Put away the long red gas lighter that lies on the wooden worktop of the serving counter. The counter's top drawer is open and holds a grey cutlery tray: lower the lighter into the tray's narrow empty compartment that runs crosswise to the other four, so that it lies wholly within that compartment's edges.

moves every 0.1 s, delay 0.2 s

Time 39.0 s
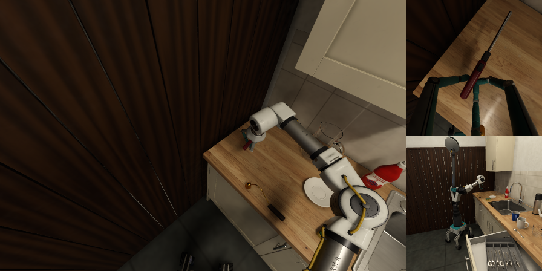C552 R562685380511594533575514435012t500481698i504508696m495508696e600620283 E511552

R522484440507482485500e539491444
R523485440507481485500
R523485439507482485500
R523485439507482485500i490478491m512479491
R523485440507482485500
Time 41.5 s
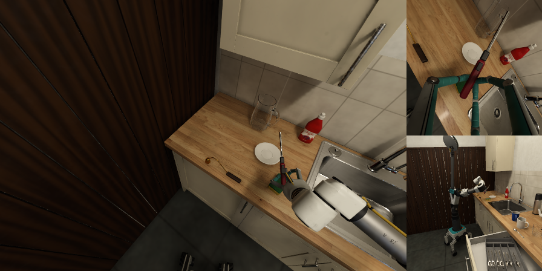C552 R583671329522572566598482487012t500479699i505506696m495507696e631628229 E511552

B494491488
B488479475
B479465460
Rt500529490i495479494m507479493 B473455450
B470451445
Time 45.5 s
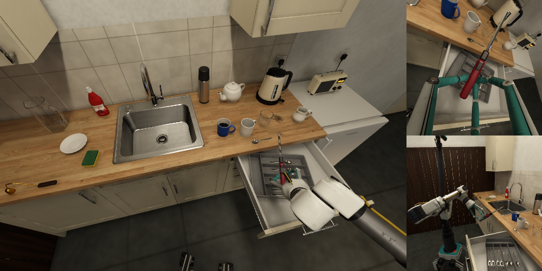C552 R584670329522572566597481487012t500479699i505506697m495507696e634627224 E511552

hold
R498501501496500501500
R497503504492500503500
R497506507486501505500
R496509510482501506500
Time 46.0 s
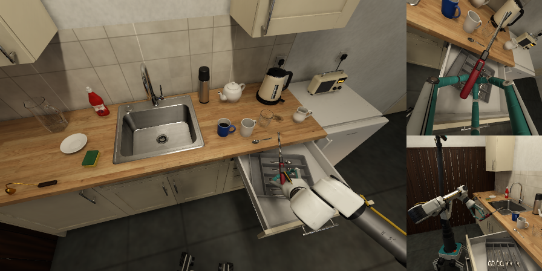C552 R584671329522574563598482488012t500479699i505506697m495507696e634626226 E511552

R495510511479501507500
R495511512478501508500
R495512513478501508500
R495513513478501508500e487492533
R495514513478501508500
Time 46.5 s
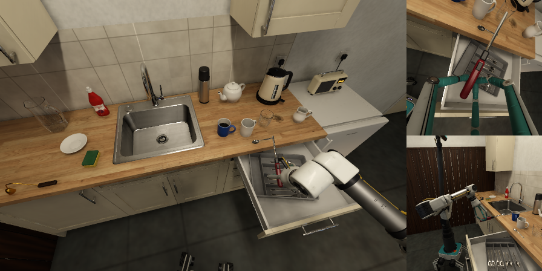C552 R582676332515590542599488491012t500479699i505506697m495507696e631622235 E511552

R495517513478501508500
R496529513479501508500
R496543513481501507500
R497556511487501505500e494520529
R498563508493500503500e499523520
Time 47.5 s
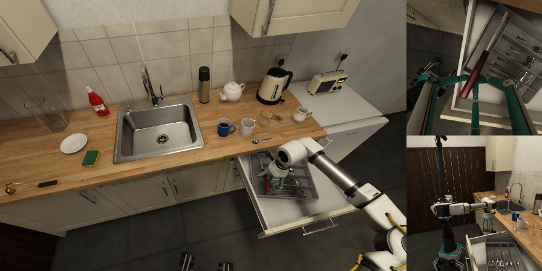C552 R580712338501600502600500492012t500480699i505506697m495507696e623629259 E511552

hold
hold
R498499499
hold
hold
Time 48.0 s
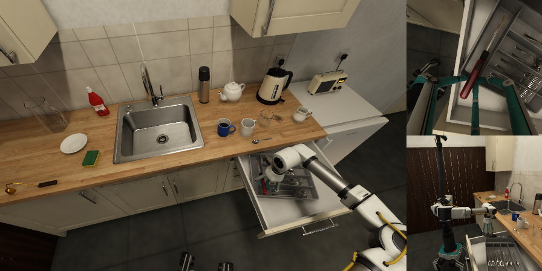C552 R580722339500600503600500492012t500480699i505506697m495507696e624634261 E511552

R499506507501501500500
R500515515502501500500
R501524523503501499500
R501529526503500499500
R500529521505500499500
R499528514506500500500e499512506
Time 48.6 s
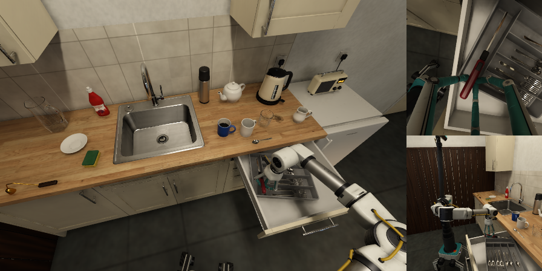C552 R580726343501600504600500491012t500480699i505506697m495507696e623635264 E511552

R499527506507500500500
R499524501507500500500
R499521499
R499517498
R499513498
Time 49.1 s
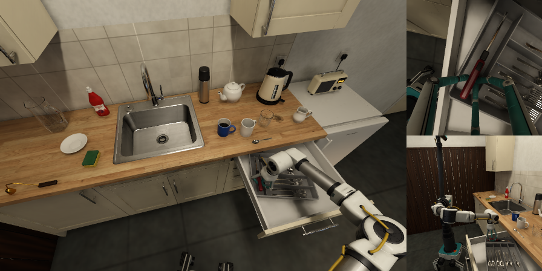C552 R580739349501599512600500491012t500480699i505506697m495507696e622641267 E511552

R499510499501500500500
R499507499
R499503499
hold
hold
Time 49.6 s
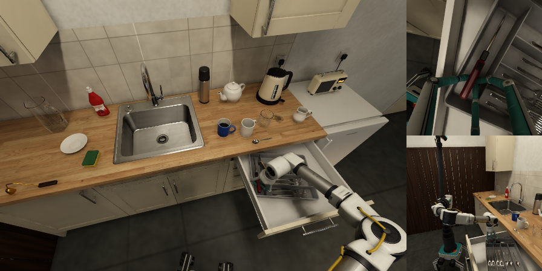C552 R580744349501599514600500491012t500480699i505506697m495507696e623643267 E511552

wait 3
R500499499
hold
hold
Rt500516495i496492497m504492497
Rt500501500i500500501m500501500
Rt500499500i501500500m499500500
Rt500498500i502500500m498501500
Rt500498500m498501500
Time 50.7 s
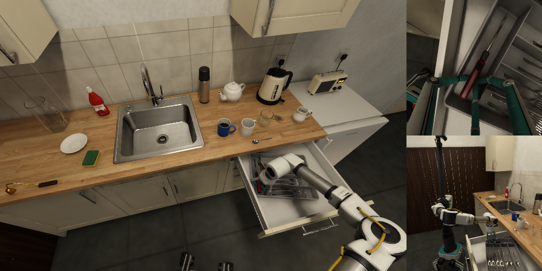C552 R581745349501599514600500490014t500479699i506508697m495507697e623643267 E511552

Rt500497500i503501500m497502500
hold
Rt500496500m496503500
Rt500496500
Rm496504501
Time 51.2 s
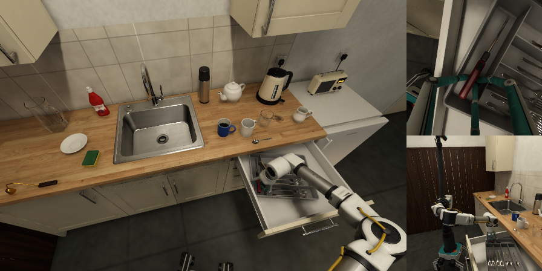C552 R581744350501599514600500490016t500477699i509509697m494507696e623643267 E511552

Rt500495501
Rm496505501
Rt500494501
Rm496506501
R498495499t500494501
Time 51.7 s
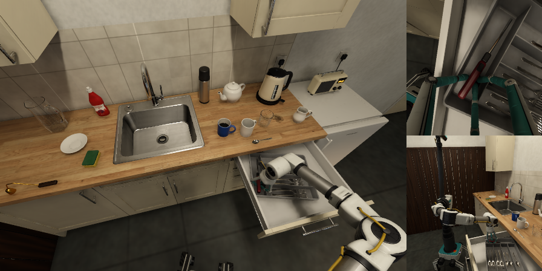C552 R581744350501599514600500490018t500477698i509509697m492507696e623643267 E511552

R498487499
R498475499t500494502m497506502
R498464499
R498455499t500501500i503501500m498499500e501481492
R499448499t500505499i508502501m495499500e500479493
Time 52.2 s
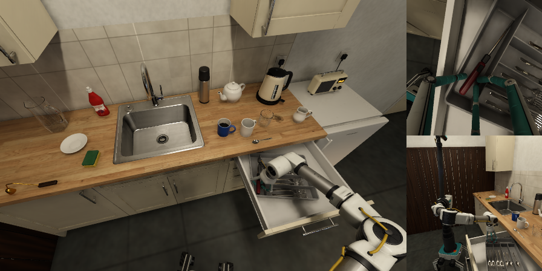C552 R581741349501599514600500490026t500472699i509509697m489512697e623642266 E511552

R499448499t500506499i508502502m494499501
R499452499t500504500i506502502m495500502
R499463499i503501501m497500501
hold
Ri501500500m499500500
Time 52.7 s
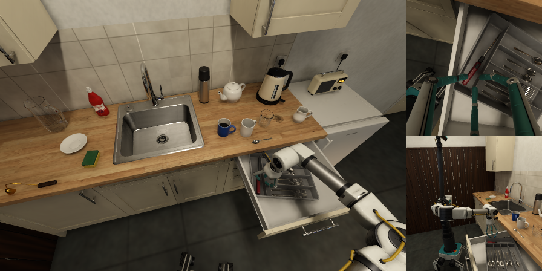C552 R581722349501599514600500491031t500477699i518511699m482512699e623633262 E511552

hold
Ri501500500
hold
R499496499t500497500i503502500m497501500
R499487499t500491500i508504500m492504500
R499475499501500499500t500487500i512507500m488507500
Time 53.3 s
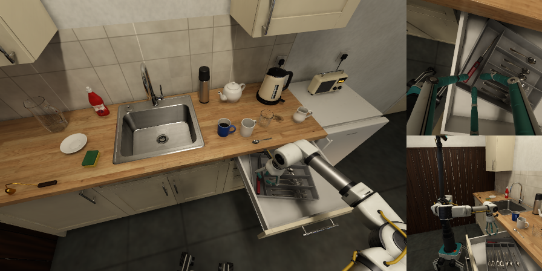C552 R581717349501599514600500491033t500477699i520512699m481512699e623632262 E511552

R500461494503500498500t500484500i514508500m486508500
R502452488507500496500t500486500i513507500m487507500
R504453480512500494500e512484466
R507459474516500492500
R507465471518499490500i501501500
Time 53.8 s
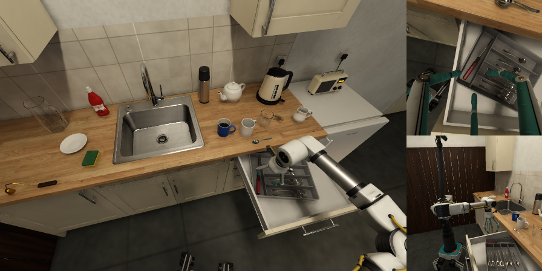C552 R582705347504598519600498491075t500455699i538522699m462522699e624628258 E511552

R508468469519499490500
R508469469519500490500
R508469469520500490500
R508469470520500490500
R508471471519500490500
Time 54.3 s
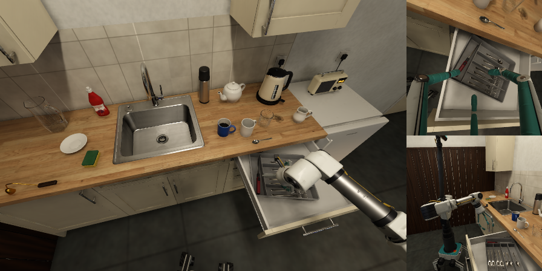C552 R586690338516589543599487489079t500454699i540523699m460523699e631625240 E511552

R507475475516500491500
R505480480512500493500
R502487488508500495500
hold
hold
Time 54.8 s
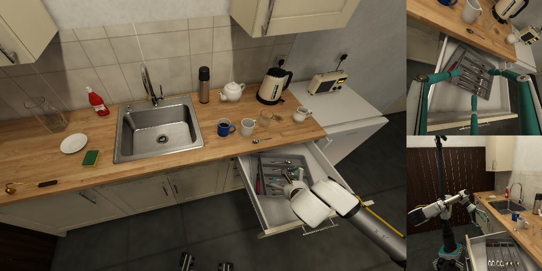C552 R590679329526573563597478486079t500454699i540523699m460523699e635631224 E511552

R499498499
hold
hold
R497505503496500502500t500506500i495497500m505497500
R495513508492500504500t500511500i490494500m510495500e496493511
R493522515486500506500t500512500i490494500m510494500
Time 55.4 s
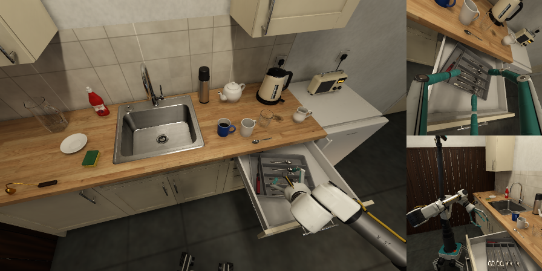C552 R590678328527572564596477485079t500454699i540523699m460523699e636632222 E511552

R492529520482500507500t500512500i490494500m510494500
R491534523479500508500t500512500i490494500m510494500
R490536525478500509500t500503499i496498499m504498499
R490537525478500509500t500511497i486492496m514492496
R490538526478500510500t500503500i497499500m503499500
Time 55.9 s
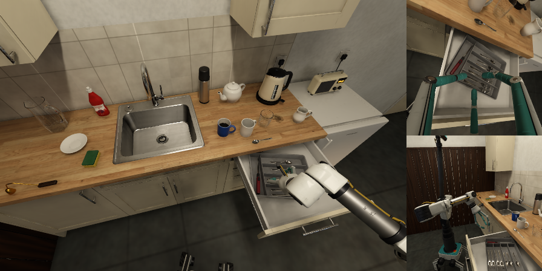C552 R587689334520586547598483489040t500474699i524513699m477513699e633627233 E511552

R490538526478500510500t500506499i493496499m507496499
R490539526478500510500t500497502i504502502m496502502e480510552
R490542524479499509500e479513550
R491546522481499508500e480519547
R493549516486500506500e485522538
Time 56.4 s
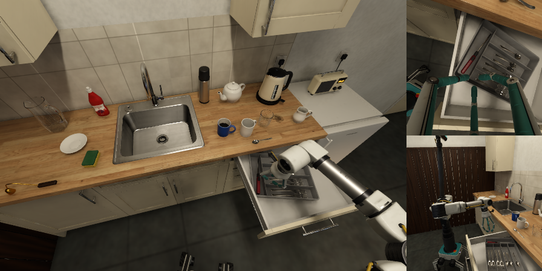C552 R583708343506599513600495493031t500477699i519511699m481511699e624627258 E511552

R495551510491500504500
R497550504
R499548501
R499541500
R499532499
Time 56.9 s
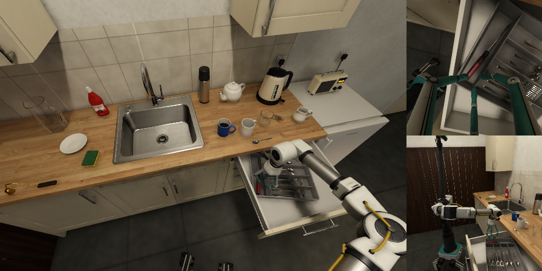C552 R581727347500600499600500494033t500477700i520511699m480511699e619634268 E511552

R499525499
R499521499
R499519499
R499517499
R499511499
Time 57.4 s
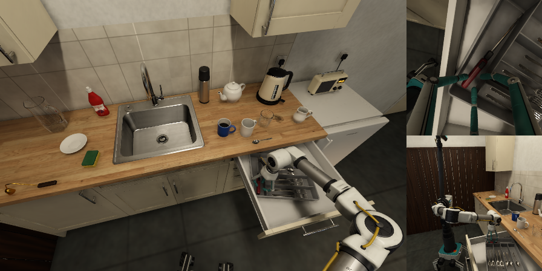C552 R581740347500600499600500494033t500477700i520511699m480511699e619641271 E511552

R499505499
Rm500502501
Ri500501501
hold
Ri500502501m500503500
Ri495498500m505499500
hold
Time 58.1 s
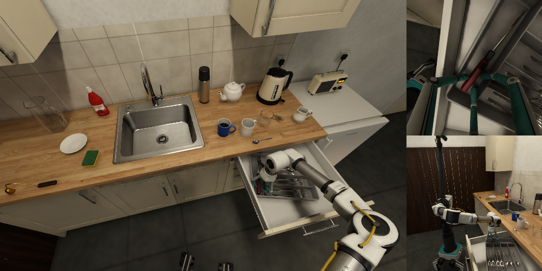C552 R581744347500600500600500494033t500477700i520511700m480510700e620643271 E511552

Ri494497500m505498500
R499500499t500503499i496498498m503499499
Rt500508498i491496496m507497497
Rm506497497
Rt500508498i493495498m505497498
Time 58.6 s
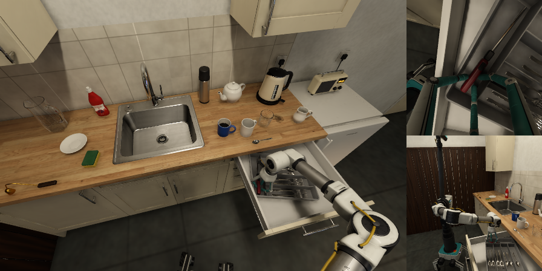C552 R581744347500600500600500494025t500478699i516509699m486508699e620643271 E511552

hold
Ri496495499m503496499
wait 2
R499499499500499500500
R499499499500497500500
R499499499500495500500
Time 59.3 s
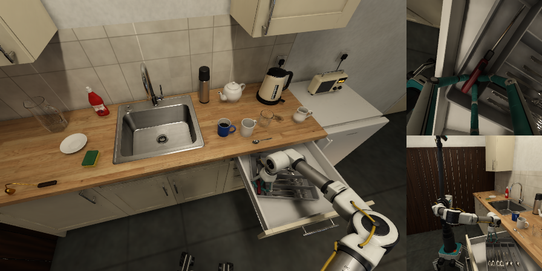C552 R581744347500600500600500494020t500479699i513509699m489508698e619643271 E511552

R499499499500495500500
Ri497493498m502496499
hold
hold
hold
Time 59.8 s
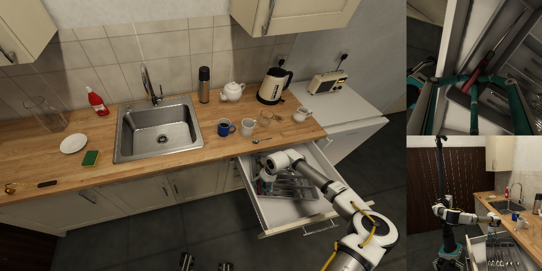C552 R581744347500600500600500499020t500479699i512509698m488507698e620643271 E511552

Rt500504499i499497499m501499499
Rt500501500i500501500m500501500
Rt500499500i501500500m499501500
Rt500498500i502500500m498501500
Ri502500500
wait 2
Rm498502501
R499494499e499498501
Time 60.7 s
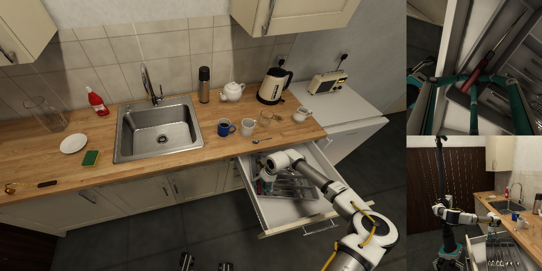C552 R581744347500600499600500499023t500477699i514510698m488506697e620643271 E511552

R499486499m497503501e500493498
R499474500t500499500e500489497
R499463500m499501500e501487495
R499455500t500501500i503501500m497502500e501483493
R498449499t500502500i504501501m496502501
R499448499
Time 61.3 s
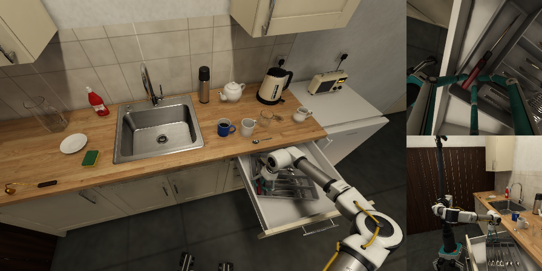C552 R581736347500600500600500499027t500476699i515510698m485509698e620638270 E511552

R498452499
R499463499
R499478499i501500500
hold
hold
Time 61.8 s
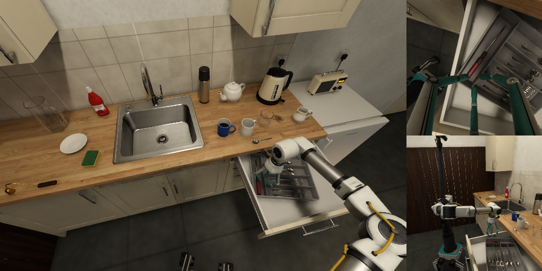C552 R581718347500600500600500499030t500478699i518511699m481511699e620632267 E511552

hold
hold
R499487499t500494500i505503500m494503500
R499475499501500500500t500488500i510506500m489506500
R500461495504500499500t500484500i514508500m486508500e503484487
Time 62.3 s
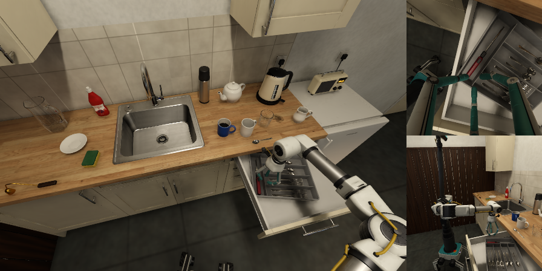C552 R581717347500600500600500499031t500478699i519511699m481511699e619632267 E511552

R501453490508501497500t500484500i515509500m485509500
R504456483513501495500t500488500i511507500m489506500
R505462479517501493500m494504500
R506469476519501492500i502501500
R506472475520502492500
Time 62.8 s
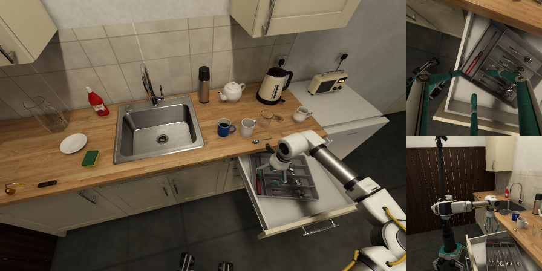C552 R582703345502600507600498499075t500456699i538522700m462522699e621626261 E511552

R506474475521502492500
R506474475521502492500
R506475475521501492500
R506475476521501492500
R506475476520501492500e514513456
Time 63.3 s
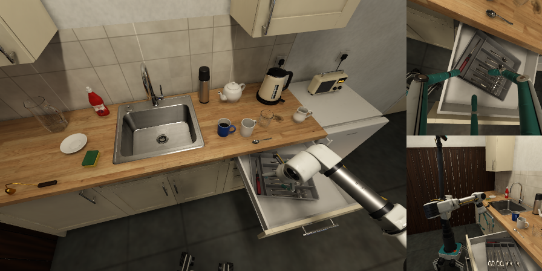C552 R586690337515591538599487494080t500454699i540523699m460523699e631625238 E511552

R506476477520502493500e511514459
R504479480517502494500e510515465
R503483484514501495500
R501489490508501496500
R500494495
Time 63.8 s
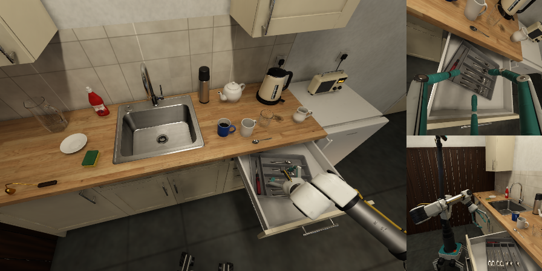C552 R589681330524577559597480488080t500454699i540523699m460523699e635629225 E511552

hold
hold
R499499499500500500500
hold
hold
hold
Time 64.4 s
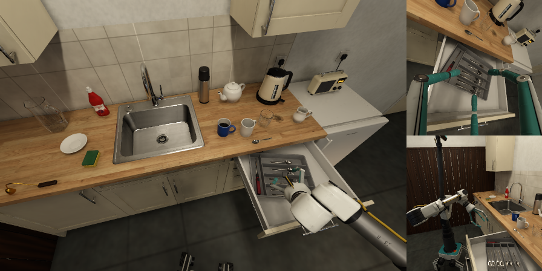C552 R590678328527572564596477485080t500454699i540523699m460523699e636631222 E511552

hold
hold
hold
hold
hold
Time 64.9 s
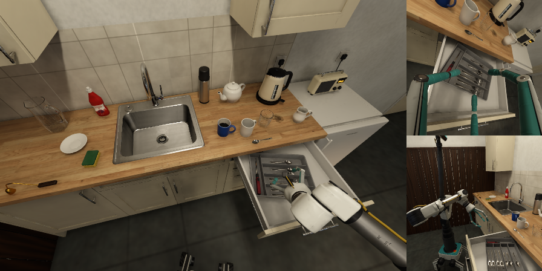C552 R590678328526572564596478485080t500454699i540523699m460523699e636631222 E511552

hold
hold
hold
hold
hold
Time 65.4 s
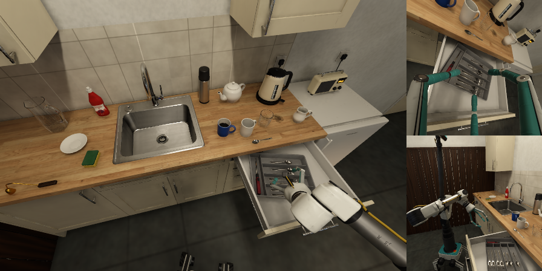C552 R590678328526572564596478485080t500454699i540523699m460523699e636631222 E511552

done
